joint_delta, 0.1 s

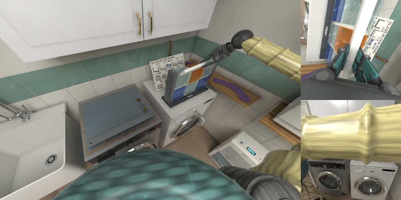R joints 107 80 84 105 -85 -65 -89, 752 -502 1221, 52 24 -82, 75 34 57, 20. Torso joints 742. Base. Head -8 48. Camera 129 -12 1588, 66 -9 -75, -14 -99 0

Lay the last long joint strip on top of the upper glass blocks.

R500495498492499502501492 E500500
